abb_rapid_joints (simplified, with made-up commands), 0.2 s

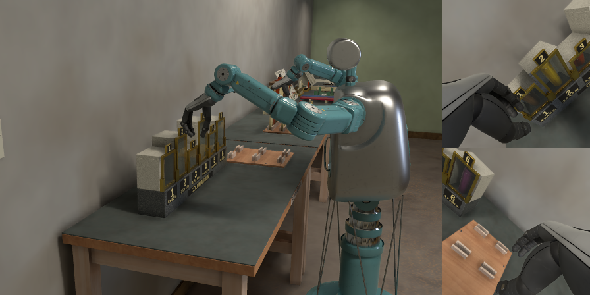R joints 145 81 -107 128 84 -82 48, 444 -336 264, 0 0 -100, 100 -1 0, 56, tips 14 11 124, 21 82 126, 4 82 126. L joints 113 76 -76 86 84 -79 9, 542 491 281, 1 2 -100, -100 1 -1, 21, tips 15 -29 124, 21 -65 125, 4 -65 125. Torso joints 235. Base. Camera -2 1882 612, 31 -92 -25, -95 -32 1
T_ROB_R: MoveAbsJ [144.8,80.6,-106.9,128.1,84.4,-81.9,48.4], v10, fine, tool0;
T_ROB_R: g_MoveTo 55.8;
T_ROB_R: Set_thumb [14.4,11.1,124.3];
T_ROB_R: Set_index [21.1,81.8,125.6];
T_ROB_R: Set_middle [4.3,82.0,125.6];
T_ROB_L: MoveAbsJ [113.3,75.5,-76.0,86.3,84.1,-79.4,9.3], v10, fine, tool0;
T_ROB_L: g_MoveTo 20.7;
T_ROB_L: Set_thumb [15.1,-29.0,124.4];
T_ROB_L: Set_index [21.0,-64.8,125.2];
T_ROB_L: Set_middle [3.8,-64.6,125.4];
Set_torso [235.3];
Set_base [0.0,0.0,0.0];

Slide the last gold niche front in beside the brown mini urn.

T_ROB_R: g_MoveTo 56.1;
T_ROB_R: Set_thumb [14.6,11.1,124.3];
T_ROB_R: Set_index [21.1,82.0,125.6];
T_ROB_R: Set_middle [4.3,82.6,125.6];
T_ROB_L: MoveAbsJ [113.4,75.7,-75.8,86.3,84.5,-80.2,9.2], v20, fine, tool0;
T_ROB_L: g_MoveTo 20.3;
T_ROB_L: Set_thumb [15.4,-29.4,124.4];
T_ROB_L: Set_index [21.0,-64.7,125.2];
T_ROB_L: Set_middle [3.8,-65.3,125.4];
Set_base [0.0,-0.1,0.0];
